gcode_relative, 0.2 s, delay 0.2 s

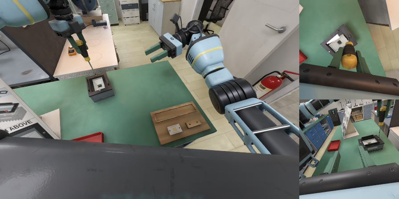R 565 27 247, -45 85 -26, 88 47 0, 50. L 624 366 234, -1 0 -100, 93 -36 -1, 33. Base. Head 4 55. Camera 163 4 489, 58 4 -82, 6 -100 0

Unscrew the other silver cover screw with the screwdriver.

T2 G91 G1 X1.0 Y0.2 Z3.0 A-0.2 B-0.1 C12.9 S0.2
